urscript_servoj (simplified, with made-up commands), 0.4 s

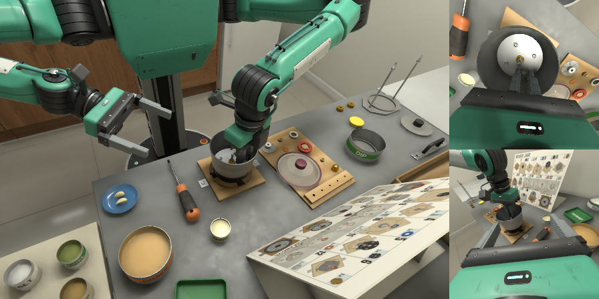R joints 127 72 -136 138 1 -13 -89, 510 -167 182, 63 73 -26, 76 -65 0, 110. L joints 104 19 -105 94 102 -79 92, 578 22 75, 0 0 -100, -33 94 0, 15. Torso joints 541. Base. Camera 906 -230 550, -58 35 -74, 46 89 6
right: servoj([2.2126, 1.2498, -2.3662, 2.4135, 0.0232, -0.2215, -1.5462])
right: rq_move(0)
left: servoj([1.8150, 0.3372, -1.8265, 1.6453, 1.7880, -1.3853, 1.5981])
left: rq_move(221)
set_torso([0.541])
set_base([0.000, 0.000, 0.0000])

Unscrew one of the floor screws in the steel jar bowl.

right: servoj([2.2179, 1.2493, -2.3692, 2.4139, 0.0265, -0.2209, -1.5470])
left: servoj([1.7742, 0.3482, -1.7728, 1.6468, 1.7495, -1.4268, 0.6824])
set_torso([0.540])
set_base([0.000, 0.000, 0.0004])
